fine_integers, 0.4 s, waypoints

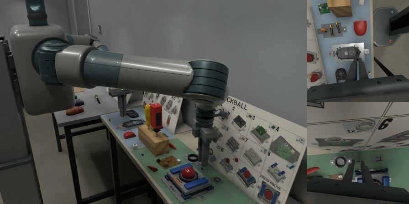R 562 -311 37, 0 0 -100, -23 -97 0, 23. L 423 239 70, 0 0 -100, -100 -7 0, 7. Base. Camera -13 -1050 656, 41 84 -36, 89 -45 -3
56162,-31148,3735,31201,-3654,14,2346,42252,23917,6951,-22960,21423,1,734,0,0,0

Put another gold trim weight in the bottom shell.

56136,-31087,3779,31211,-3656,16,2346,42381,23181,3766,-22289,22130,8,470,-4,-6,1
